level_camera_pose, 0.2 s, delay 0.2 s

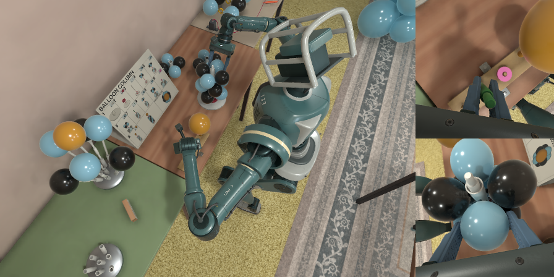R 49 947 884, -23 86 -46, -89 0 45, 70. L -91 1054 501, -9 91 41, 97 0 22, 14. Base. Camera 1144, 0 89 46, 100 0 0
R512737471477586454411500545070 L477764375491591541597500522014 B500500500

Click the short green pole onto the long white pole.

R513737472477586455411500546091 L475752379491591541597500522000
